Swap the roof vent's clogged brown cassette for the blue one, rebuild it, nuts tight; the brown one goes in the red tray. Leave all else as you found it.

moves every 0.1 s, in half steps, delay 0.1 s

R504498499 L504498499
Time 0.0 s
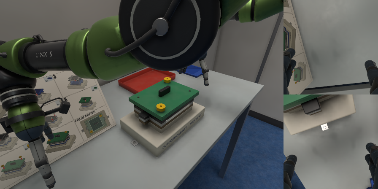C532 R554581421500600500450500586126t500425646i512574647m488574647e610498384 L439581317500600500551500414126t500575645i512426647m488426647e510505305

Lt500502499i500498499m500498499
Lt500510495i500490495m500490495
Lt500520488i500480489m500480489
Lt500523484i500476485m500476485
Lt500518486i500481486m500481486
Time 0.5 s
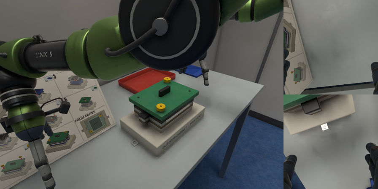C532 R554581421500600500450500586126t500425646i512574647m488574647e610498384 L439581317500600500551500414126t500589638i512412640m488412640e510505305

hold
hold
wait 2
Rt500498499i500503499m500503499
Rt500490495i500510495m500510495
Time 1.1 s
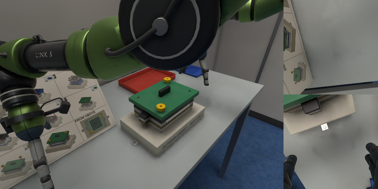C532 R554581421500600500450500586126t500425645i512574647m488574647e610498384 L439581317500600500551500414126t500601628i512399630m488399630e510505305

Rt500480488i500520489m500520489
Rt500476483i500524484m500524484
Rt500481486i500519486m500519486
Ri500511491m500511491
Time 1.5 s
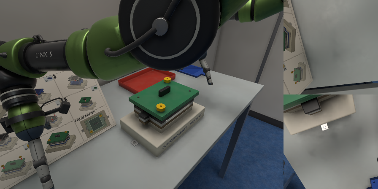C532 R554581421500600500450500586126t500401630i512597633m488597633e610498384 L439581317500600500551500414126t500601628i512399630m488399630e510505305

hold
hold
R502498500500500502500t500501501i500499501m500499501 Lt500499500i500501501m500501501
R500502502503496508500t500511507i500489507m500489507 L509500496504508501500t500490507i500510506m500510506
R497508509509490517500t500513509i500487508m500487508 L515504495506516501500t500487509i500513508m500513508
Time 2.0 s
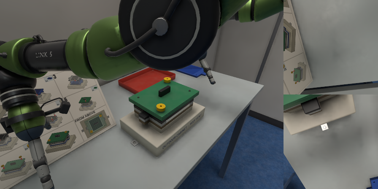C532 R554581421500600500449500586126t500397628i512601630m488601630e610498384 L439581317500600500550500414126t500599630i512400630m488400630e511505305

R496514513515480526500i500488508m500488508 L529506493510528500500t500488509i500512508m500512508
R495514517518470533500t500509506i500490506m500490506 L542506495512538500500t500489508i500511507m500511507
R497508519523458539500t500513509i500487509m500487509 L559500500516554499500t500487508i500513508m500513508
R501500516527446540500t500513508i500487508m500487508 L575494509518566499500t500486507i500513508m500513508
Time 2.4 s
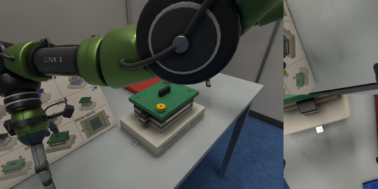C532 R552583424485599507441486579126t500412637i512586639m488586639e617506379 L443582317501600506536505407126t500585640i512415640m488415640e520512302

R508490509529438537500t500513507i500488506m500488506 L591482522518578497500t500487504i500511505m500511505
R513480502528434532500t500513503i500486503m500486503 L604470534516586497500t500489502i500511503m500511503
R521474492526432522500t500511501i500488501m500488501 L614458549516594497500t500494500i500510501m500510501
R526470487525430514500t500505500i500495500m500495500 L623448561514598498500t500495500
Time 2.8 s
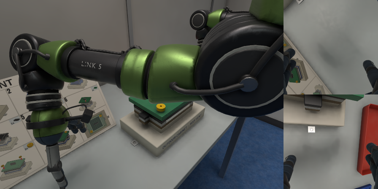C532 R553582426462592512424461552123t500429646i512569647m488569647e627514371 L458579321507599514494514401122t500569646i512430646m488430646e538520298

R535468480524430508500t500505500i500496500m500496500 L633438576513606496500t500496500i500505500m500505500
R540466475523428502500t500504501 L643432586511612496500t500496501i500503501m500503501
R548466471520430496500t500512503i500491502m500491502 L651430593509616496500t500488502i500509502m500509502
R551464469519430491500t500504501i500497501m500497501 L655430596510618498500t500497501i500503501m500503501
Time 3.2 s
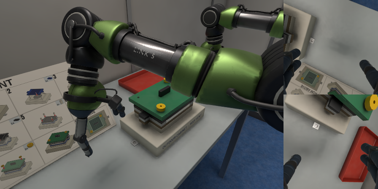C532 R558576423454588507412453513111t500435646i512563647m488563647e635519364 L479570334517598514440521423110t500564646i512436647m488436647e555524294

R557464465516430487500t500509501i500493501m500493501 L657434594510620498500t500493501i500506501m500506501
R561464465515432483500t500495498i500503499m500503499 L659440592508620501500t500506499i500497499m500497499
R567462464515434479500 L659448585508620501500
R569460463512434476500 L660456579509620503500
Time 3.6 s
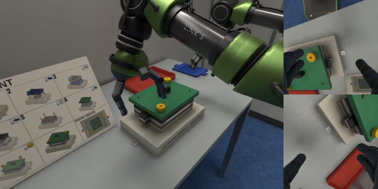C532 R567571417459591498412460474102t500440646i512559648m488559648e641522358 L504559349523597504405523478103t500560647i512440648m488440648e564525288

R572458461512436474500 L659464571509620505500t500502499i500498499m500498499
R576454460511436472500 L658472563509620506500t500501499
R578450460511438470500 L657478557512620508500
R578448460510438468500 L653486550512616510500
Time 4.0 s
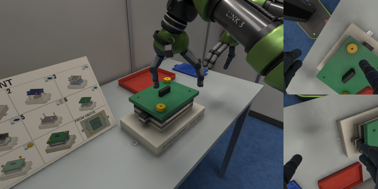C532 R579564411475596492423475441109t500436645i512562647m488562647e647524353 L530554361518598493412519544109t500564646i512437647m488437647e567525282

R572450461509444472500 L639492540512606512500
R563454464510450476500 L619496532514592512500
R550460473509460482500 L593500522512572510500
R537468477508470486500 L570502516511554506500
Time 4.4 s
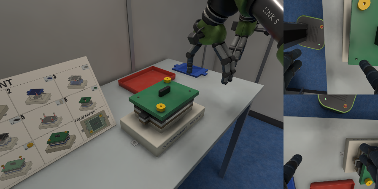C532 R590556405492599493442490419110t500436645i512562647m488562647e653525347 L551552367505600492450510586110t500564645i512437647m488437647e567525276

R522478486505482491500 L542502509507532503500
R511490492501490496500 L521502504
R506496497
hold
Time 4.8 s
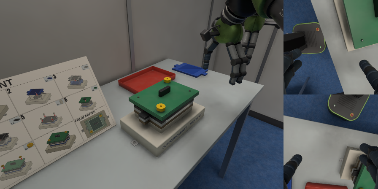C532 R594553403498600495451494413110t500436645i512562647m488562647e655525346 L558552369502600495467505594110t500564645i512437647m488437647e566524274

L502500498
hold
hold
hold
R501498496 L503498495
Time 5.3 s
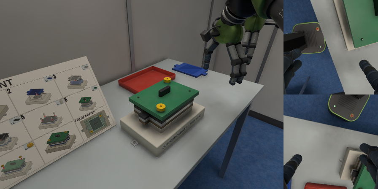C532 R594553403498600495451494413110t500436645i512562647m488562647e655525346 L558552369502600495467505594110t500564645i512437647m488437647e566524274

hold
hold
hold
B500500501
B504499507
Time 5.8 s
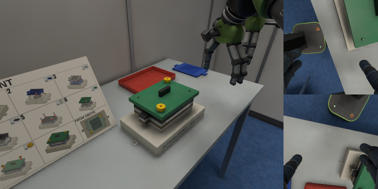C532 R594553403498600495451494413110t500436645i512562647m488562647e655525346 L558552369502600495467505594110t500564645i512437647m488437647e566524273

B510496519
B517493533
B523491546
B529489557
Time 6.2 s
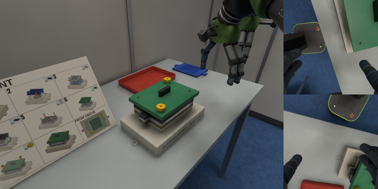C532 R586552405498600495458495410110t500436645i512562647m488562647e649525355 L552552368502600495460505592110t500564645i512437647m488437647e567524275

B533488566
B536487571
B538487574
B538487575
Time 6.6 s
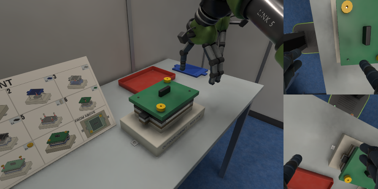C532 R562553412499600494477494403110t500436645i512562647m488562647e633525375 L536552369503600496443506582110t500564645i512437647m488437647e569524280

B537488573
B534489568
B530489560
B525491550
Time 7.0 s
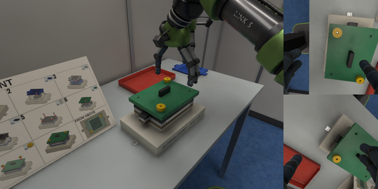C532 R538553412500600494495494400110t500436645i512562647m488562647e617525388 L520552365504600496428506570110t500564645i512437647m488437647e570524283

B519493538
B512495524
B505497511
hold
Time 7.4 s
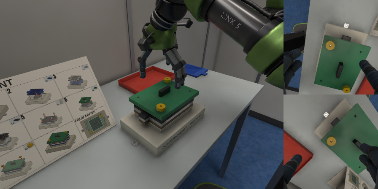C532 R522553410501600494507494400110t500436645i512562647m488562647e605525396 L511553362505600497421506561110t500564645i512437647m488437647e570524286

hold
hold
L498500500
hold
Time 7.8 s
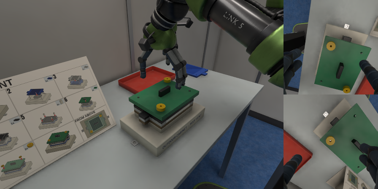C532 R523552409501600494508494400110t500436645i512562647m488562647e605525396 L512552361504600497420505560110t500564645i512437647m488437647e570524286

hold
hold
hold
hold
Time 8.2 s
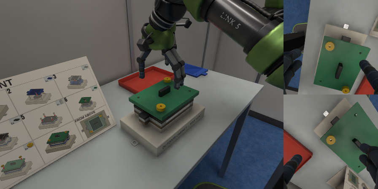C532 R522553410501600494508494400110t500436645i512562647m488562647e604525396 L511552361505600497420506560110t500564645i512437647m488437647e570524287

hold
hold
hold
R502512500500504500500t500504500i500498500m500498500 L502512500500502500500t500496500i500504500m500504500
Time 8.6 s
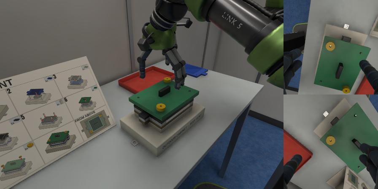C532 R522553410501600494508494400110t500436645i512562647m488562647e605525396 L511552361505600497420505560110t500564645i512437647m488437647e570524286

R504524499500510500500t500512500i500489500m500489500 L504524497t500488500i500512500m500512500
R506536497500514500500t500512500 L506536497500504500500t500488500i500512500m500512500
R506540497500516502500t500512500i500489500m500489500 L506542497t500488500i500512500m500512500
R506548497500518502500t500512500i500489500m500489500 L506548497500504500500t500488500i500512500m500512500
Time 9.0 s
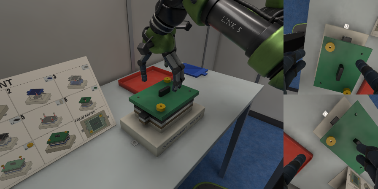C532 R522556410501600494504494400092t500445645i512554647m488554647e605525396 L511555361505600497421506561091t500555645i512447647m488447647e571524285

R506552497502518502500t500512500i500489500m500489500 L506552497500506500500t500488500i500512500m500512500
R506554497502518500500t500512500i500489500m500489500 L504554497t500488500i500512500m500512500
R504552497500516500500t500512500i500488500m500488500 L504552497500504502500t500488500i500512500m500512500
R504550497500512500500t500510500i500488500m500488500 L504550497500504502500t500497500i500502500m500502500
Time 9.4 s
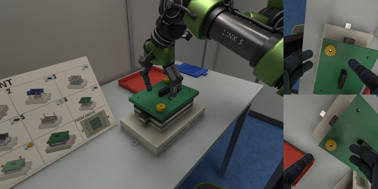C532 R523565409500600495493495400062t500461645i512540647m488540647e607525396 L512565361505600496423506563060t500539646i512462647m488462647e573524283

R504546497500508500500t500505500i500495500m500495500 L504546497t500486497i500511498m500511498
R504540499t500503500i500495500m500495500 L504540499t500498500i500502500m500502500
R502532500500504500500t500506499i500495499m500495499 L502534500t500486497i500511498m500511498
R502526500t500501500i500497500m500497500 L502526500t500501501i500501501m500501501
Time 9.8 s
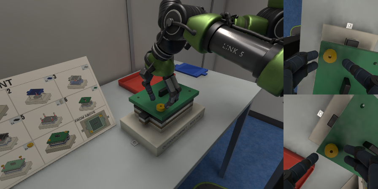C532 R523573409500600495488495401046t500468646i512532647m488532647e607525396 L512572361504600496424505565043t500530645i512470646m488470646e574523282

R502520500i500499500m500499500 L502522500t500492498i500506499m500506499
R502512500 Lt500505502i500498501m500498501
Li500498501m500498501
hold
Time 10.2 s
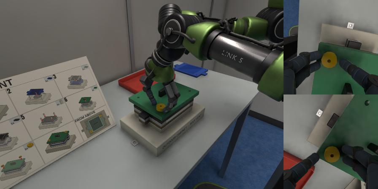C532 R523576409500600495487495401043t500469645i512529647m488529647e607525396 L512576361504600496424505565036t500526645i512473646m488473646e574523282

hold
R504502497500498502500t500504500i500495500m500495500 L502500498t500495500i500504500m500504500
Rt500512500i500488500m500488500 L501502496t500487500i500512500m500512500
R504502497t500512500i500488500m500488500 Lt500487500i500512500m500512500
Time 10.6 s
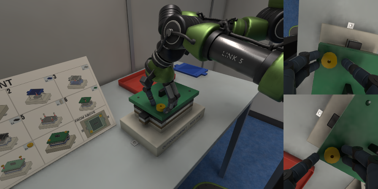C532 R523576409499600495488495401034t500474646i512525647m488525647e608525396 L512576360504600497424505565032t500525646i512475647m488475647e574523281

Rt500509500i500492500m500492500 Lt500497500i500502500m500502500
Rt500508497i500493498m500493498 Lt500491496i500507497m500507497
R502500500500498500500t500519491i500485494m500485494 L500500500500496500500t500479489i500517493m500516493
R502500500500480500500t500529484i500477489m500476489 L500498498500480500500t500469483i500525490m500524490
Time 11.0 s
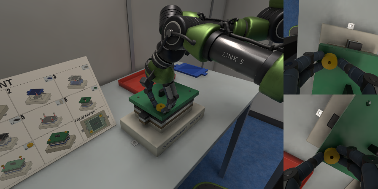C532 R524577409499600495488495401021t500481645i512518647m488519647e608525396 L512576360504600497424505564021t500518645i512481646m488481646e574523281

R502498500500458500500t500529484i500476489m500476489 L502498498500456500500i500524490m500524490
R502498498500430500500t500529484i500475488m500474488 L502496498500430500500i500525490m500525490
R500496498500408500500 L504496497500408500500
R500496498500394500500i500475489 L502496498500394502500
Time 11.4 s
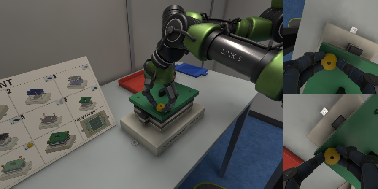C532 R523577409501600494520494402019t500482644i512518646m488518646e613525396 L512576360506600498407506537019t500517644i512481646m488481646e572524283

R500496498500388502500 L504496497500388502500
R502496498500388502500 L504496497500386502500
R502496498500388502500 L504496497500388502500
R502496498500398502500 L502496498500398502500
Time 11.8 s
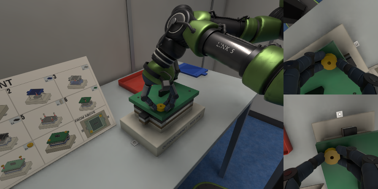C532 R523577409504600495568494427019t500482644i512518646m488518646e618525396 L512576360506600501402506483019t500517644i512482646m488481646e569524286

R502496498501412504500 L502496500498412502500
R502496498501440504500 L502496500498440500500
hold
L502496500500486500500
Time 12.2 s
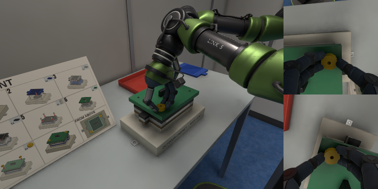C532 R523577409505600498594495465019t500482644i512518646m488518646e623525395 L512576359504600503420505440019t500517644i512481646m488481646e565525292

hold
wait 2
R502496500500498500500t500516493i500487495m500487495 Lt500485494i500513496m500513496
Rt500499500i500499500m500499500 Lt500499500i500501500m500501500
Rt500499500i500501500m500501500 Lt500501500i500499500m500499500
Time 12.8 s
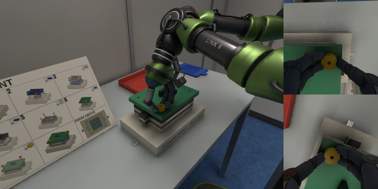C532 R523577409505600498594495467020t500481644i512518646m488518646e623525395 L512576359504600504421505439020t500518644i512481646m488481646e565525293

R502498500500502500500t500498500i500502500m500503500 L502498500500502500500t500502500i500498500m500498500
R506496497500506500500t500498500i500503500m500504500 L504496499500514500500t500503499i500497499m500497499
R509494492498512498500t500492500i500509500m500509500 L509494496498530498500t500508500i500492500m500492500
R514490487497520496500t500482501i500517500m500516500 L517492491497550496500t500518500i500483500m500484500
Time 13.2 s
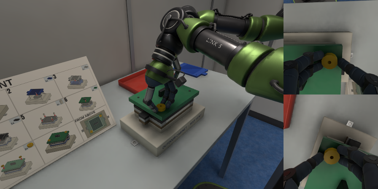C532 R523576409505600498594495466026t500478644i512521647m488521647e623525395 L512576360504600503420505440025t500521645i512478647m488478646e565525293

R519490482495526495500t500476501i500523500m500522500 L522490486497568494500t500524501i500477500m500478500
R522488478495532493500t500473501i500526500m500526500 L526488485499586492500t500527501i500474500m500474500
R524488475495538493500t500473500i500527500m500527500 L527488483498598490500t500527501i500473500m500472500
R524488475494540491500t500474500i500526500m500526500 L529490483500604490500t500527500i500478500m500472500
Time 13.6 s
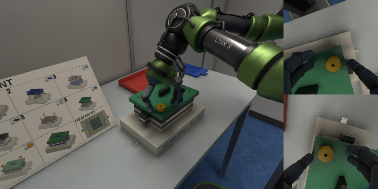C532 R526575406507600494587491452080t500450646i512547647m488548647e623524395 L515574358509600499403508477080t500549646i512452647m488452647e569524286

R524490475494542491500t500482500 L529490483502604487500t500518500i500483500m500478499
R522492478494538491500t500488499i500514499m500514499 L527492483502600487500t500513499i500486499
R521496480496534491500 L524494486504590487500
R516498485497524492500 L517496491503562491500m500499500
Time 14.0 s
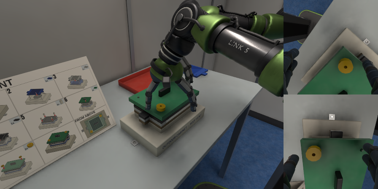C532 R530573402510599489574485434126t500427646i512572647m488572647e623525396 L520573355514599493407515533126t500574646i512428647m488426646e574523279

Rt500499500
hold
hold
hold
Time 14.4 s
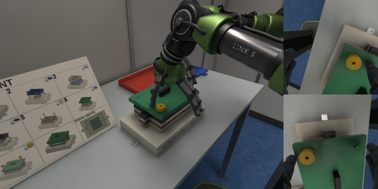C532 R531573400512598487568483429126t500425645i512574646m488574646e622525396 L521573354515598491416517552126t500576645i512426646m488426646e575523278

hold
R501498471 L509500472500502500500
R503496447 L517498446
R513494437 L530498438
R527494444 L540496452
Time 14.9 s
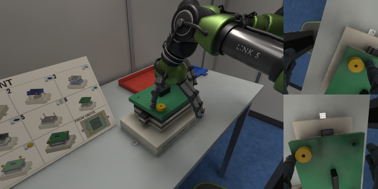C532 R531573396512598487568482429126t500423645i512574646m488574646e622525397 L522573350515598491417517552126t500577645i512426646m488426646e579521274

R545496470 L551496481t500497501
R558496496t500505502 L557496510t500495502
R558498528 L550498540t500494502
R550500554t500503501 L536498563t500496502
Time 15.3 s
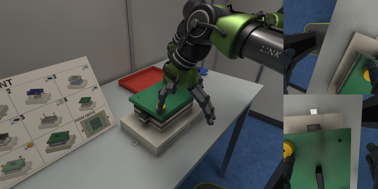C532 R536572390511599487570483430126t500425646i512574646m488574646e628524398 L529572345515598491415517550126t500576645i512426646m488426646e579519268

R524504567t500499500 L509500572
R490504561 L480502558
R459504534t500494498 L454502525t500507497
R443502500502502500500t500496498 L443502490t500507497
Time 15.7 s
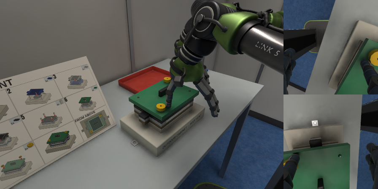C532 R540572399511598487568482429126t500428647i512574646m488574646e630523396 L531572355515598490416517552126t500570648i512426646m488426646e575522274

R446500469 L454500457t500507497
R458496445t500498499 L470500436t500505498
R487496437 L501498435
R517494446t500504502 L528498450t500497501
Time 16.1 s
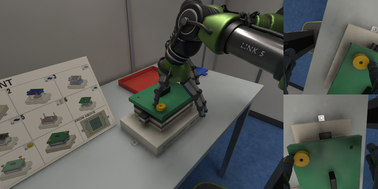C532 R531573396512599488567483428126t500421643i512574646m488574647e622525397 L523572350515598491417518553126t500581643i512426646m488426646e579521273

R546496472t500505502 L549498479t500495502
R559496502t500505502 L557496512t500494503
R556500531 L548498542t500494503
R546502555t500502501 L532498565t500495502
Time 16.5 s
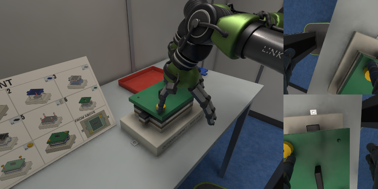C532 R536572390511599488569483430126t500427646i512574646m488574646e629523398 L529572345514599491415517550126t500576645i512426646m488426646e579519267

R519504564t500498500 L504502570t500499500
R488504557t500496499 L477502555t500503499
R459502530t500495498 L453502523t500507498
R443502500 L445502487t500508497
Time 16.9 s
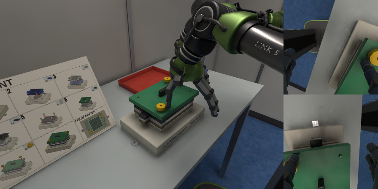C532 R540572399511599487568483429126t500427647i512574646m488574647e630523397 L531572355515598491416518552125t500568648i512426646m488426646e575522274

R446500469t500497499 L454500457t500508497
R458498447t500498499 L470500436t500506497
R485496438 L499498435
R516496444t500504502 L525498449t500496502
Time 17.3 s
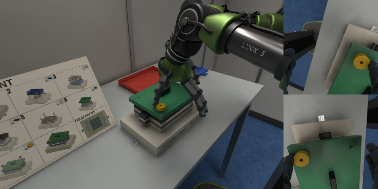C532 R532573398512599487567483428126t500420644i512574646m488574647e623524397 L524572351515598491417518553126t500581643i512426646m488426646e578521275

R546496472t500505502 L547498479t500495503
R559496500t500505502 L557496512t500494503
R556498531t500505502 L549498544t500494503
R546502555t500503501 L532498565t500494502
